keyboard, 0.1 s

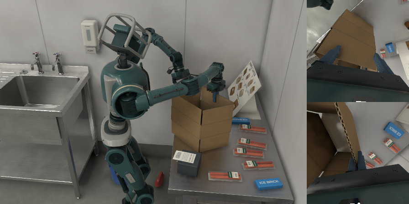R 355 917 1536, 3 100 -5, 81 1 59, 3. L 179 891 1625, 26 89 -37, 81 1 59, 100. Base. Camera 1174, -1 52 86, 100 2 0

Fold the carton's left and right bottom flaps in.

R> x3 L> d1
